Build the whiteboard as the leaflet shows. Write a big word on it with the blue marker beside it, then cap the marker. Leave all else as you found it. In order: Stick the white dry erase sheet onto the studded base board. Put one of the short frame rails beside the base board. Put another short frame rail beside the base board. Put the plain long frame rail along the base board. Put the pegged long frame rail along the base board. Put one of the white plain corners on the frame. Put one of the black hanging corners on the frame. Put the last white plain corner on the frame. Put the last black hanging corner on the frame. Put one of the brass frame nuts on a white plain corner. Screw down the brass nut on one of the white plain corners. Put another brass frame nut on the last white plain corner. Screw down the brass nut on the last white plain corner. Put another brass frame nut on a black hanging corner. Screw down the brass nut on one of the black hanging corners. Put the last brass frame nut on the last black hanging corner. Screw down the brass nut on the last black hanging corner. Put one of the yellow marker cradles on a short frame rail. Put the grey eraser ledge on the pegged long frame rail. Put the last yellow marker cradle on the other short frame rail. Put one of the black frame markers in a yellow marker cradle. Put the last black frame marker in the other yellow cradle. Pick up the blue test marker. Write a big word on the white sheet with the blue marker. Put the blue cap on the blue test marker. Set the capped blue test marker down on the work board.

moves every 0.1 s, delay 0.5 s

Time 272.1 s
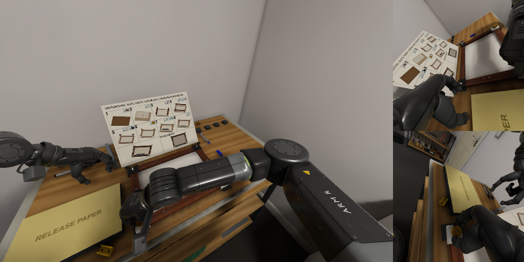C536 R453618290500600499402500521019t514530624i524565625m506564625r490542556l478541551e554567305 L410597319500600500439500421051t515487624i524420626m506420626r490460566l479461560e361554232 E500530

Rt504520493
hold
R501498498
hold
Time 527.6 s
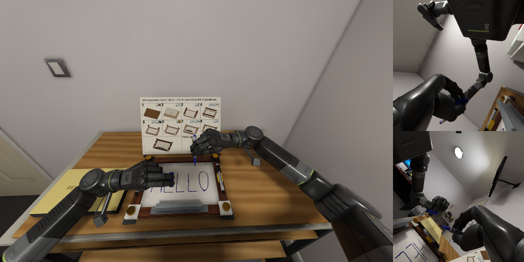C536 R496585334417556496448421469006t514536624i524557625m507557625r490543556l478542551e599591289 L478591309588537529454581536009t515468624i524444626m507443625r490457556l478458551e386608242 E492530

R498499499 L505500502
R500499499500500500500
hold
L500499499
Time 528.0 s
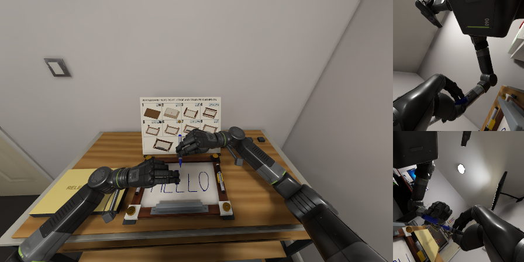C536 R484583331412546488463418457006t515536624i524557625m507557625r490543556l478542551e582599294 L481592312588537529454581536009t516468625i523444626m506444625r490457556l478458551e390610246 E492530

R501499499
Lt501482494
hold
hold
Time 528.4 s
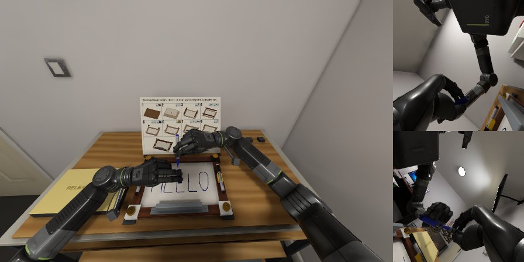C536 R482582331412545486465417456006t515536624i524557625m507557625r490543556l478542551e579600295 L483592313588537529454581536009t516468625i523444626m506444625r490457556l478458551e391611247 E492530

R501500499 L501499499
hold
R501499500
hold
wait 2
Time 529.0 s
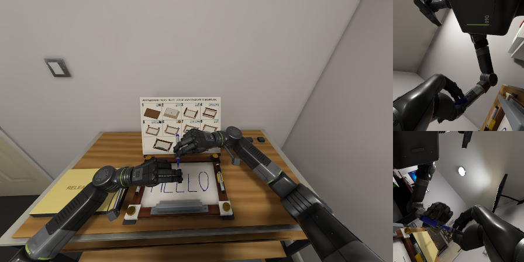C536 R483583331412545487465418456006t515536624i524557625m507557625r490543556l478542551e580599295 L483592313588537529454581536009t515468625i523444626m506444625r490457556l478458551e391611247 E492530

L500498500
L499498501500501501500
L498497502501502502500
L497496504501503502500
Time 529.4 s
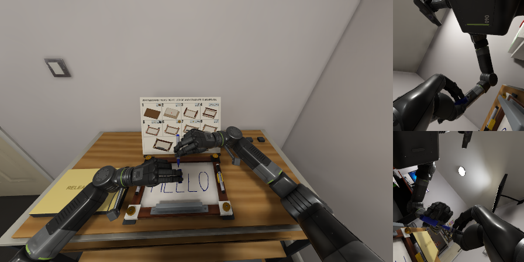C536 R483583331412545487465418456006t515536624i524557625m507557625r490543556l478542551e580599295 L483592313588537529454581536009t515468625i523444626m506444625r490457556l478458551e391611247 E492530

L498494506
L499494507
L499493508
L499494508
L499494508
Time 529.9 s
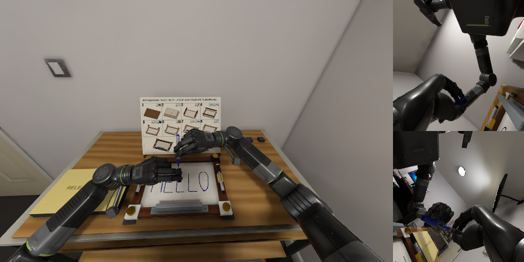C536 R483583331412545487465418456006t515536624i524557625m507557625r490543556l478542551e580599295 L483591314588538528454580538009t515468625i523444626m506444625r490457556l478458551e391610249 E492530

L499494507
L500495506
L500496505
L500497503
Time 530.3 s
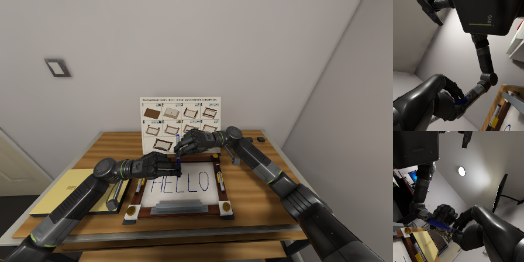C536 R483583331412545487465418456006t515536624i524557625m507557625r490543556l478542551e580599295 L482589317588538527454580538009t515468625i523444626m506444625r490457556l478458551e392609252 E492530

Lt500483494m500507497
L500498501
R500500497
hold
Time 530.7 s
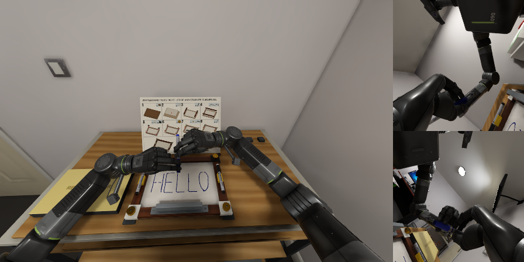C536 R483583331412545487465418456006t515536624i524557625m507557625r490543556l478542551e580599295 L482587320589538526454580539009t515468625i523444626m506444625r490457556l478458551e393608255 E492530

hold
Rt506531485i497485493m498485492 L499497501t501474490i498515494m498512495l501501501
Rt507534483i496483492m498484491 L499496503501500500500t502465484i496519491m498516492
Rt507535483 L499496505
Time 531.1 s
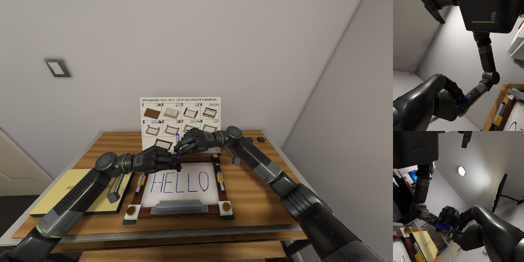C536 R483582332412545487465417456006t514536624i524557625m507557625r490543556l478542551e580599295 L482587321589538526454580539009t515468625i523444626m507444625r490457556l478458551e394608256 E492530

Ri497483493m501485493 L499495505t503463483i493517492
Ri498481492m503487494 L500495505t503462482i491513494l500499499
Rt509535482i498482492 L500495505i493516492
Rt510535482i495484493m502485492 Lt502465483i497520490
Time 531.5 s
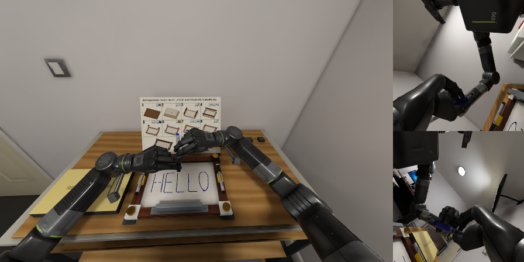C536 R483582332412545487465417456005t513536624i524556625m504557625r490543556l478542551e580599295 L481587321589538526454580539008t516468625i527446625m505444625r490457556l478459551e394607256 E492530

Ri493487494 L498496503
Lt500463483i491517492m503515492
R500502495i493485493m499483491 Lt500464483i495520491
Rt511534483i494483493
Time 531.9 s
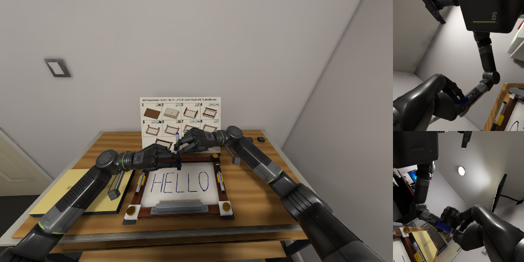C536 R483582332411545487465417456005t512536624i528555625m504557625r490543556l478542551e580599295 L482586322589539526454579540007t516467625i525445625m502445625r490457556l478458551e394607258 E492530

Rt511531485i495484493m499485492 Lt499466485i492515493m504514493
Rt511528488i496485494m499486493 L500498501t498469487m504513493
Rt511527488i495486494 L500499500t498471488i494514493m504512494
Rt511526489m498487493 L500500498t497473489m501511494
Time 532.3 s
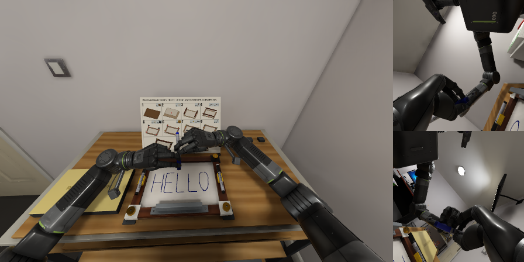C536 R483582332412545487464417456004t512537624i526556625m506557625r490543556l478542551e580599295 L481586323589539526454579540007t517468625i528447625m501445625r490457556l478458551e394607258 E492530

Rt511525490m499488494 L500501496t497474490m500511495
Rt511524490i497486494 L501502494i496514494m499510495e496499497
Rm499489494 L501502494t499475490e496499496
Rt509524491m499489495 L501502493i496513494
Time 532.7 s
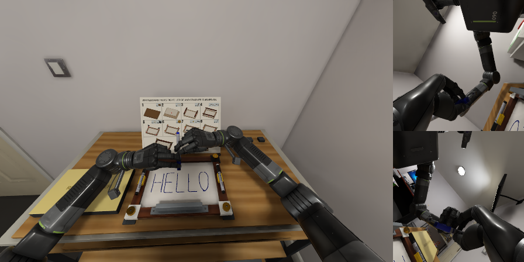C536 R483582332412545487464417456005t513537624i526556625m507557625r490543556l478542551e580599295 L481586323589539526454580539007t516467625i525446625m504445625r490457556l478458551e394607258 E492530

L502502494t500475491m500509496
Rt508523491m500490495 L502503495
Rt507523491i497486495 Lt501476491
L501501497
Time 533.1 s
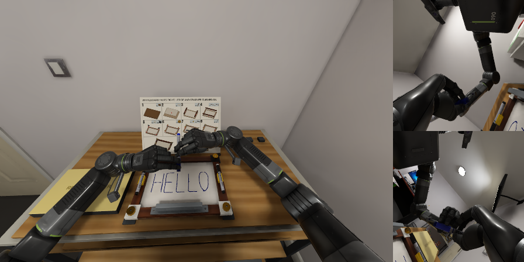C536 R483583331412545487464418456005t515536624i524557626m506557625r490543556l478542551e580599295 L481587321588538527454580539007t514468625i524446625m506445625r490457556l478458551e393607256 E492530

L501500497
hold
Lt503475491i499512495
Rt505521492i496487495 Lt503477492i499511495m499508496
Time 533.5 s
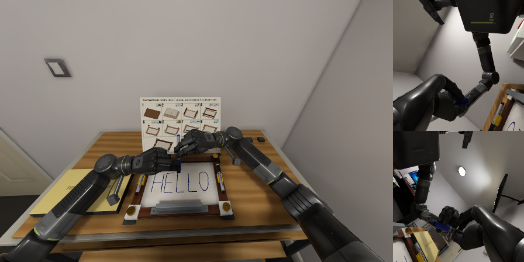C536 R483583331412545486465418456005t516536624i524557626m506557626r490543556l478542551e580600295 L481588320588538527454580539007t512468625i522446625m507445625r490457556l478458551e393608255 E492530

Rt504518493i496489495m499492496 L501499499t503480493i499510496m499507497
Rt504516494 L501498500t503482494i499509496m499506497
Rt504515495i497490496m500493497 L501498501t502483495i499508497m499505498
Rt504514495m500494497 L501498501t502484495
Rt504513496i498491497 L501498501i498507497m499504498
hold
Rt504512496m500495497 Lt501485496
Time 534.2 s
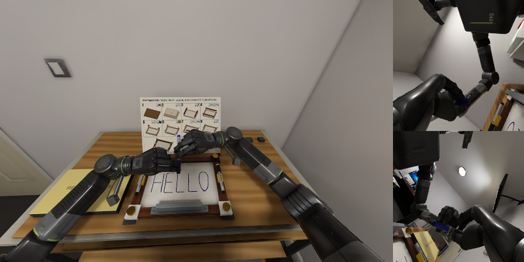C536 R483583331412545486465418456005t517536624i525557626m506557626r490543556l478542551e580600295 L481588320588538527454580539007t513468625i523447625m507445625r490457556l478458551e393608254 E492530

Lt501486496
Rt503512496i498492497
Rm500495498 Lt501493498i499504499m500502499
Lt500499500i500499500m500500501
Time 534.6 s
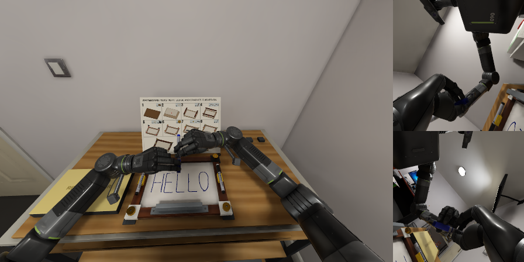C536 R483583331412545487465418456006t516536624i524557626m506557626r490543556l478542551e580599295 L481588320589538527454580539008t514468625i524446625m506444625r490457556l478458551e393607255 E492530

Lt500501500m500499500
Lt500501500i500498500m500498500
Lt500502500i500498500m500497500
Lt500502500i500497500m500497500
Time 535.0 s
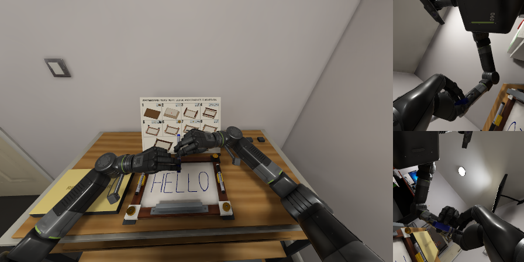C536 R483583331412545487465418456006t516535624i524557626m506557625r490543556l478542551e580599295 L481588320588538527454580539008t514469625i523446625m506444625r490457556l478458551e393607255 E492530

Lt500507499i500490500m500491500r500502504l500502503
Lt501506499i500490500l500501503
Lt501503499m500493500r500502507l501502506
Lt501499500l500501503
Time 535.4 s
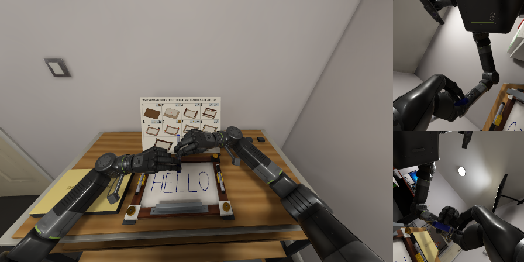C536 R483583331412545487465418456006t516535624i524557626m506557626r490543556l478542551e580599295 L481588320588538527454580539012t514471625i524444625m506442625r490457556l478458551e393607255 E492530

L498498498
Rt502512497 L494496497r500500502l500500502
L487494495t500499500r500500502
L479492494499499501500
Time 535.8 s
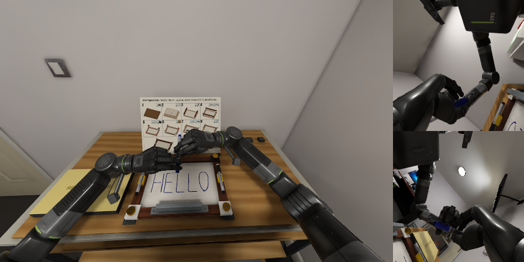C536 R483583331412545487465418456006t516535624i524557626m506557625r490543556l478542551e580600295 L482588320589538527454580539027t515476624i524434625m506434625r490459559l478459553e393607255 E492530

L472492494497497503500r500500502l500500502
L468494496494494504500e475485483
L466498499492491506500e472481480
L466501501490488508500l501501501
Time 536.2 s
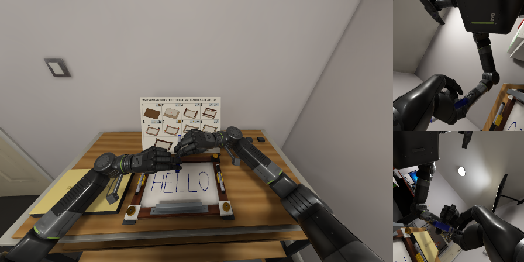C536 R483583331412545487465417456006t516535625i524557626m506557625r490543556l478542551e580600295 L480587320589538527454580539027t515475624i524433625m506432625r490459564l478460557e391607254 E492530

R503500501500500499500 L466502503489487508500
R507502503499502497500t501512496m500496498 L466503503488487508500
R514505507497504493500 L466503504488487508500
R522509512495505489500 L466503504489487509500e480472481
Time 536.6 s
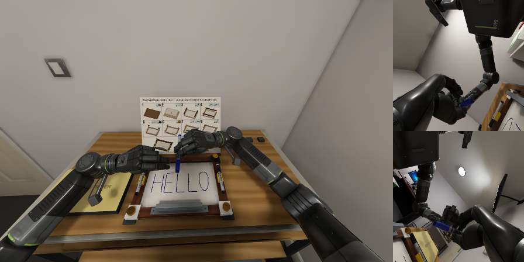C536 R483583331412545487465417456006t516535625i524557626m506557625r490543556l478542551e580600295 L470585318586542529449580533027t515475624i524433625m506432625r490459566l478460559e385603249 E492530

R528512516495506486500 L467503503489487509500e482471482
R531514519494507484500 L466503503489487509500e484471483
R531514519494508484500 L467503504489487508500e488474486
R532514519494508484500 L466503504489487508500
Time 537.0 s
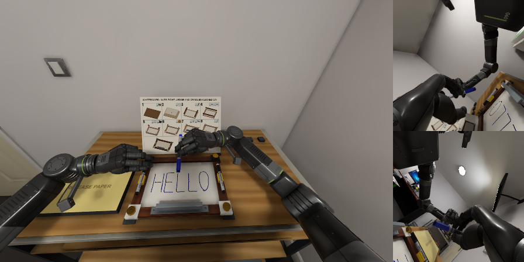C536 R485584332413548488461418458006t516535625i524557626m506557625r490543556l478542551e583598294 L453587320573559536435576507027t515475624i524433625m506432625r490459566l479461560e372592238 E492530

R532514519494508483500 L466503504488487509500
R531515519493508483500 L466503504488487509500
R531515520493508483500e510481503 L466503505488487509500
R531514520494508484500e508481504 L466503504489487509500
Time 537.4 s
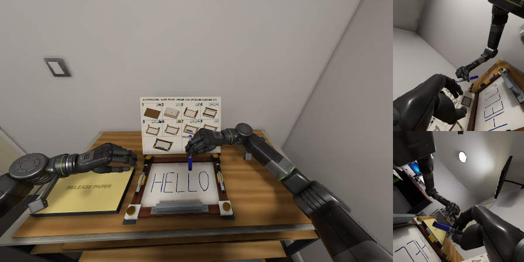C536 R496590340423564491442425469006t515535625i524557626m506557625r490543556l478542551e591592294 L438589322558573537427567483027t515475624i524433625m506432625r490459566l479461560e366580231 E492530

R531511520494508484500e505481505 L466503504489487509500
R530508519494508483500 L466503504489487509500
R531504519494508483500 L467504505488487509500
R530501519494507483500 L466504505488487509500
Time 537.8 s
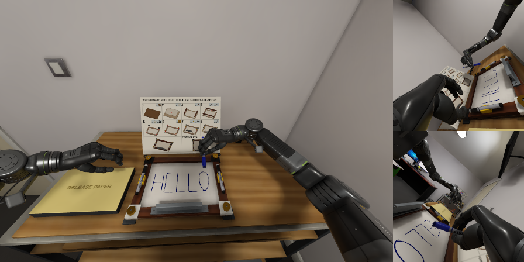C536 R508596347437577492425437481006t515535625i524557626m506557625r490543556l478542551e595587294 L425591324544583534426555462027t515475624i524433625m506432625r490459566l479461560e363573228 E492530

R530502520494507484500 L466504505489487509500
R529506520494508484500 L466504505489488509500
R530515519494508484500 L467504505489488508500
R528525518494507484500 L469503505489488508500
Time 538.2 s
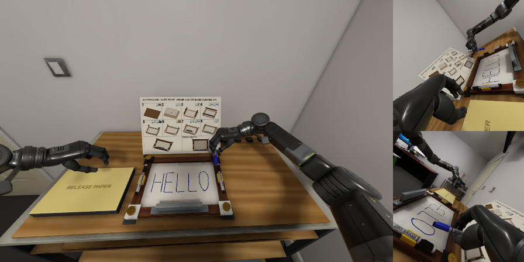C536 R522602355456589490411455496006t515535625i524557626m506557625r490543556l478542551e597579296 L409593326527593526429537440027t515475624i524433625m506432625r490459566l479461560e362568226 E492530

R524530515495506486500 L474503504491490507500
R519528512497505489500 L482501503494493506500
R512520507498503493500 L490500501497496504500
R506511503 L497499499
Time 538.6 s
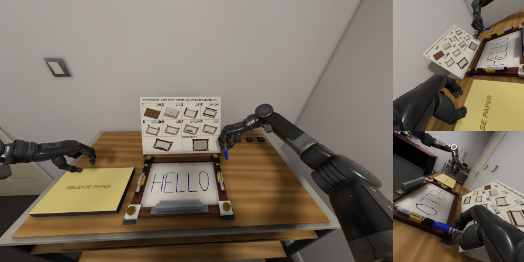C536 R537605365479596484403481511006t515535625i524557626m506557625r490543556l478542551e593571301 L392596328510599511440515422027t515475624i524433625m506432625r490459566l479461560e363567231 E492530

R502504500 L500498499500499500500
hold
L501498499500500500500
L501499499
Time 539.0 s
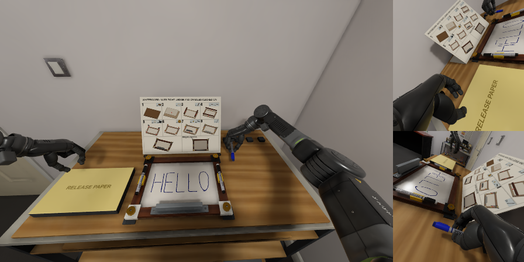C536 R545615370494597479402498519006t515535625i524557626m507557625r490543556l478542551e588570304 L383597329501600501449502414027t515475624i524433625m506432625r490459566l479461560e363566234 E492530

hold
hold
R501501499
R501502499
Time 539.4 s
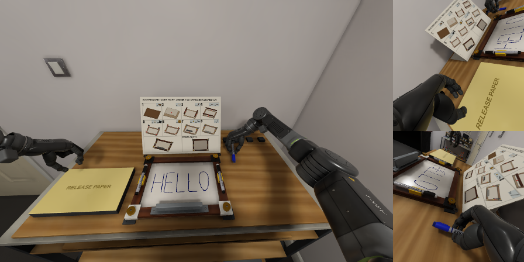C536 R547619371496597478402501520006t515535625i524557626m507557625r490543556l478542551e586571305 L381597329500600500451500413027t515475624i524433625m506432625r490459566l479461560e363566234 E492530

R500505499
R500506499501500500500
R500508499
R501507500
R501506500
R500503499
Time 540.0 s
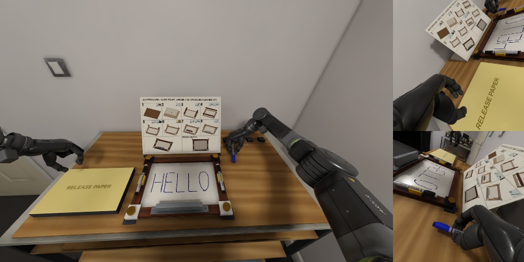C536 R547620371496597478402501520006t515535625i524557626m507557625r490543556l478542551e586571305 L381598329500600500451500413027t515475624i524433625m506432625r490459566l479461560e363566234 E492530

R500501499
hold
hold
Rt500509497i499495498m499497498
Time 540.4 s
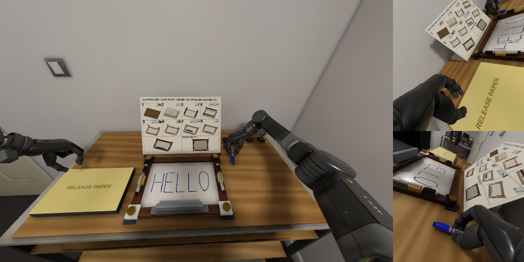C536 R547623371496598479402501520006t515535625i524557626m507557625r490543556l478542551e585573305 L381598329500600500451500413027t515475624i524433625m506432625r490459566l479461560e363566234 E492530

Rt500503499i500498499m500499499
Rt500499500i500501500m500501500
Ri500501500
Rt501498500i500502500m500502500
Rt500498500i500503500m500503500
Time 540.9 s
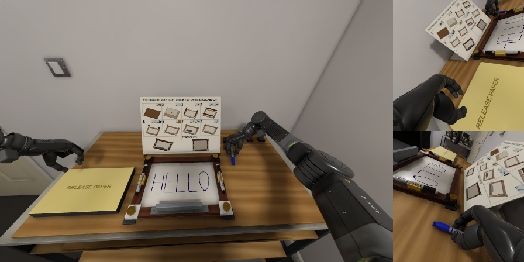C536 R547624372496598479402500520006t515535625i524557626m507557625r490543556l478542551e585573305 L381598329500600500451500413027t515475624i524433625m506432625r490459566l479461560e363566234 E492530

Rt500495500i500506500m500507500r500499501l500499501
Rt500493500i500508500m500510500r500497503l500498504
Rt500495499m500507500r500498506l500499503
Ri499503500r500499504l501499506
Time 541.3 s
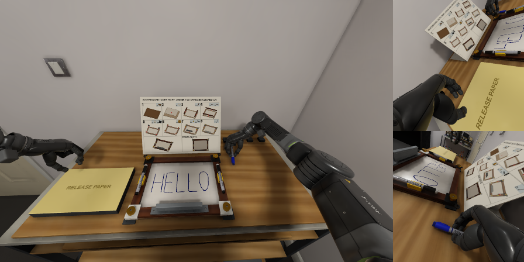C536 R547624372496598479402501520009t515533625i524558626m506558625r490543556l478542551e585573305 L381598329500600500451500413027t515475624i524433625m506432625r490459566l479461560e363566234 E492530

Rr500500503
Rr500500502l501499504
Rr500500502l500500502
R501495499r500500502e501494501
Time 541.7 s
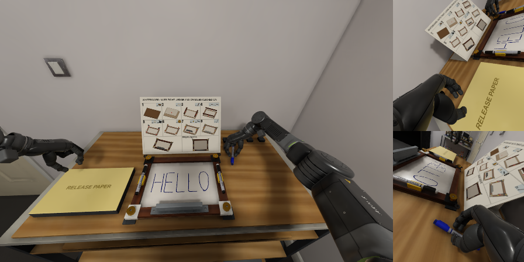C536 R547624372496598479402501520022t515528625i524565625m506566625r490541558l478540553e585573305 L381598329500600500451500413027t515475624i524433625m506432625r490459566l479461560e363566234 E492530

R501489498r500500502l500500501
R503479497r500500502
R506473494r500500502
R512469488
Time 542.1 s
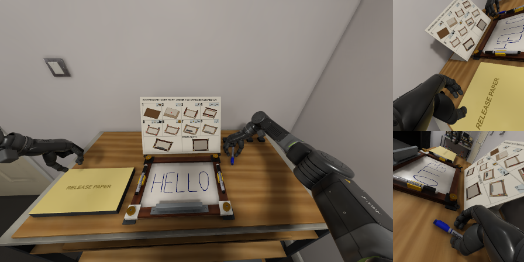C536 R547624371496598479402500520025t515527624i523567625m506567625r490540562l479539558e585573305 L381598329500600500451500413027t515475624i524433625m506432625r490459566l479461560e363566234 E492530

R518469482
R525472476
R529475471
R532476467
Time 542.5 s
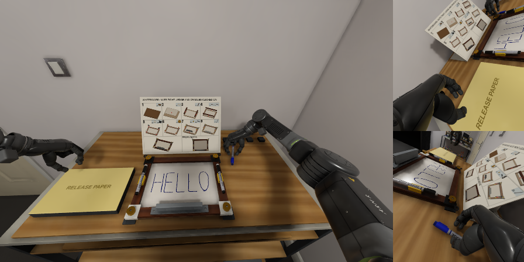C536 R548618371496598479402501520025t515527624i523567625m506567625r490540565l478539560e588569304 L381598329500600500451500413027t515475624i524433625m506432625r490459566l479461560e363566234 E492530

R531477468
R531478469e530489472
R527480472
R522484478
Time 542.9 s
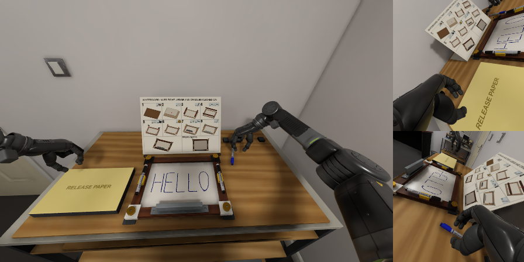C536 R554608365496598479402501520025t515527624i523567625m506567625r490540566l478539560e598567299 L381598329500600500451500413027t515475624i524433625m506432625r490459566l479461560e363566234 E492530

R514490485
R507495492
hold
hold
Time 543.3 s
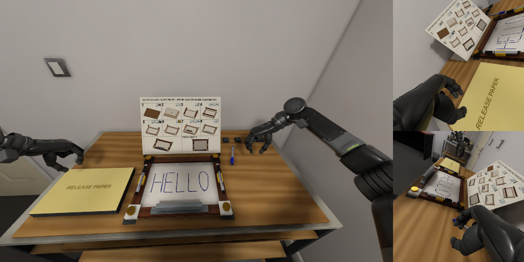C536 R567599352496598479402501520025t515527624i523567625m506567625r490540566l478539560e612564287 L381598329500600500451500413027t515475624i524433625m506432625r490459566l479461560e363566234 E492530

hold
hold
hold
hold
